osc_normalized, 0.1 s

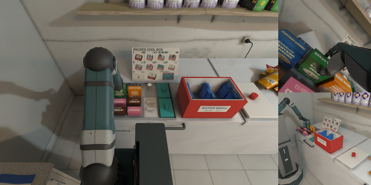R 93 -619 132, 2 -21 -98, 1 -98 21, 24, tips 15 19 124, 16 72 125, 6 44 68. Base. Head -90 48. Camera -60 93 865, 0 -67 -74, -100 0 0

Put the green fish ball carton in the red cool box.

[-0.001, -0.001, 0.121, 0.000, 0.000, 0.000, 0.81, 0.000, 0.000, 0.000, 0.000, 0.000, 0.000, 0.000, 0.000, -0.009, 0.000, 0.000, 0.000, 0.000, 0.000]
